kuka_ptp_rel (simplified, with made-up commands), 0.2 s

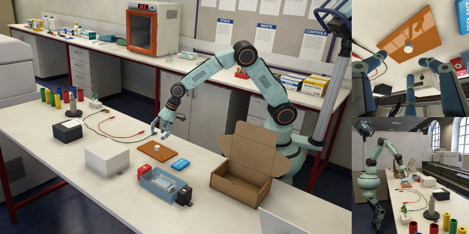R joints 70 33 96 19 30 -87, 225 -570 1010, 19 -30 -94, 98 9 17, 64, tips 0 -63 147, 24 15 147, -24 15 147. Torso joints 306. Base. Camera 1445 -110 1697, -87 -27 -41, -32 95 5

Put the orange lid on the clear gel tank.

PTP_REL {A1 0.85, A2 1.82, A3 -0.83, A4 1.65, A5 -0.67, A6 -2.98}
GRIP(63.7)
